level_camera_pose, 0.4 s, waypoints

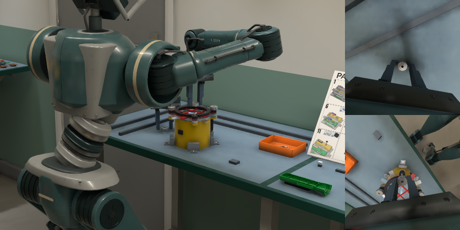R 77 487 1831, 0 100 1, -93 0 -37, 24. L -25 639 2052, -1 100 0, 98 1 20, 38. Base. Camera 659, 0 28 96, 100 -1 0
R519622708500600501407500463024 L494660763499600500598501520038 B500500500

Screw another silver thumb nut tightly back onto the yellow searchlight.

R519626708500600501407500464000 L494660763500600500598500519038
